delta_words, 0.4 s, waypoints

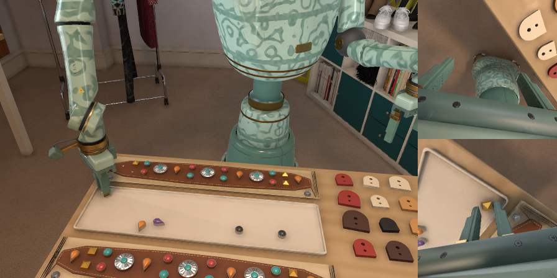R -277 592 646, -1 100 0, -62 -1 79, 24. L 544 527 791, 0 100 0, -88 0 -48, 110. Base. Camera 628, 0 57 82, 100 1 0

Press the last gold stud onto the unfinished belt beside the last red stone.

R left 1 down 13 away 1 tipaway 0 close 24 L right 0
